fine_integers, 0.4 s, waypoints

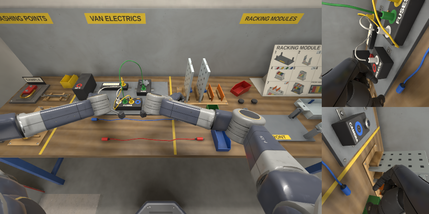R 554 -101 87, -1 -65 -76, 100 -2 0, 16, tips 15 25 124, 15 68 125, 6 44 74, -10 40 66, -21 39 60. L 552 338 86, 1 65 -76, -100 2 0, 15, tips 16 -26 124, 15 -69 125, 7 -43 74, -10 -40 66, -21 -39 60. Base. Head 0 49. Camera 113 0 612, 66 0 -75, 0 -100 0
55375,-10119,8747,18240,17956,-6771,1553,1484,2529,12415,1539,6803,12521,591,4361,7431,-982,4046,6582,-2114,3898,5972,55204,33797,8604,-17930,18290,6630,1540,1553,-2566,12392,1484,-6881,12519,664,-4330,7373,-1001,-4040,6596,-2138,-3881,5952,0,0,0,-1,8484

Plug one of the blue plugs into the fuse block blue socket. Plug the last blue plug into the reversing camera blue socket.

55349,-9934,8064,18238,17950,-6772,1579,1536,2576,12417,1491,6879,12506,569,4345,7465,-988,4008,6617,-2088,3890,5978,55173,34082,7900,-17937,18293,6621,1036,1553,-3116,12292,1584,-6281,12419,633,-4265,7316,-1009,-4016,6536,-2068,-3892,5895,-2,4,2,10,8482
